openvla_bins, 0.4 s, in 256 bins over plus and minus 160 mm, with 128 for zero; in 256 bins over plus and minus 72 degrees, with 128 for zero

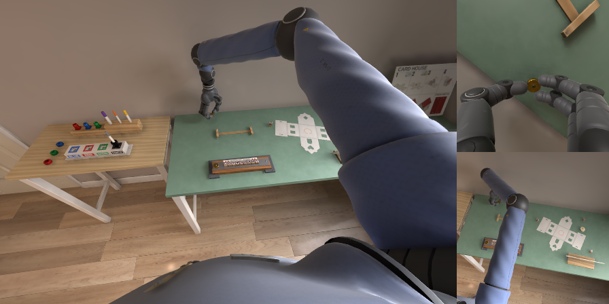R -103 -228 1024, 0 62 78, -66 59 -47, 14, tips 0 -20 158, 15 18 160, -15 14 160. Base. Camera 1497, 0 -62 -78

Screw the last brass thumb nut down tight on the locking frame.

186 173 74 128 98 91 0 128 129 127 128 127 128 128 127 128 128 128 128
